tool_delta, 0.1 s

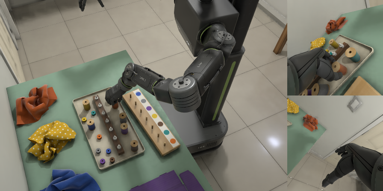R -247 817 1170, 0 100 0, -96 0 -29, 81, tips 13 -10 103, 18 89 104, 3 90 105, -11 90 102, -24 88 86. L -130 1019 750, 0 100 0, 96 0 29, 17, tips 12 -18 105, 12 -60 105, 5 -36 62, -8 -34 55, -18 -33 50. Base. Camera 1065, 0 79 61, 100 0 0

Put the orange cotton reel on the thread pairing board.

R500500500500500500500 L500500498500500500496t500497500i500503500m500500500r500500500l500500500 B500500500
